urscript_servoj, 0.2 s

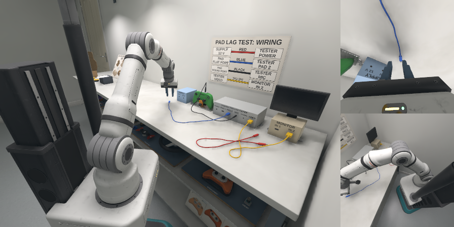R joints -81 37 78 4 46 -11, 160 687 76, 0 33 -94, -100 1 0, 28. Torso joints 366. Base. Camera 299 -367 434, -12 89 -43, 99 12 -2
servoj([-1.4096, 0.6480, 1.3678, 0.0749, 0.7947, -0.1963])
rq_move(191)
set_torso([0.366])
set_base([0.000, 0.000, 0.0000])

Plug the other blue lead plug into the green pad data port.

servoj([-1.4337, 0.7474, 1.2529, 0.0787, 0.7981, -0.2000])
set_base([0.000, 0.000, 0.0001])
